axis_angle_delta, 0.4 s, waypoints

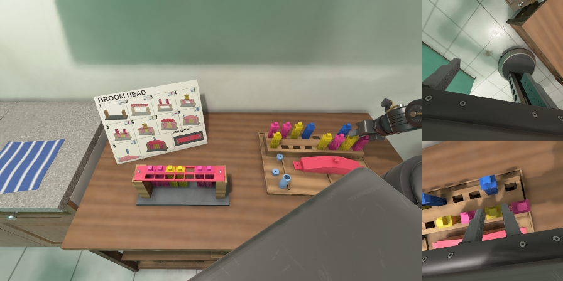R 293 -823 153, 42 -26 -87, -53 -85 0, 31. L 419 473 428, 0 0 -100, 0 -100 0, 110. Base. Head -30 50. Camera 117 -39 758, 56 -32 -77, -50 -87 0

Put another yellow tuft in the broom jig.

right position: -0.1 0.0 -1.0; rotation: -0.54 -0.27 -0.80 0.1
left position: 0.0 0.0 0.0
base: 0.0 0.0 0.0
